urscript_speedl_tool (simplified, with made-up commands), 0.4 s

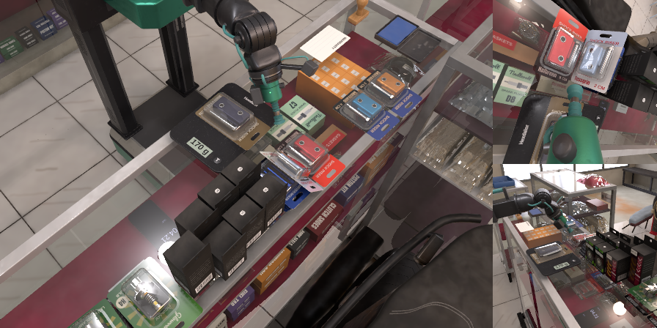R 67 738 571, 27 83 -49, -11 -48 -87, 40. Camera 820, 0 85 53, 100 1 0

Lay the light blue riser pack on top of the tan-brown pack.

speedl(in_tool([0.208, -0.118, 0.011, 0.12, 0.16, 0.06]), a=5)
rq_move(0)
